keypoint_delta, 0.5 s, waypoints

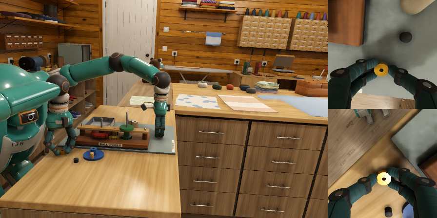R -341 401 766, 0 100 0, 65 0 76, 15, tips 0 -16 146, 12 16 147, -12 16 146. L 3 394 964, 0 100 0, -8 0 100, 15, tips 0 17 145, 12 -15 146, -12 -16 146. Base. Camera 1298, 2 28 96, 100 -6 0

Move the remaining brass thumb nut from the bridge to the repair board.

R503462507477500484520501515t500485500i500514500m500514500 L495460496497499529501500471t500518500i500481500m500482500 B500500500
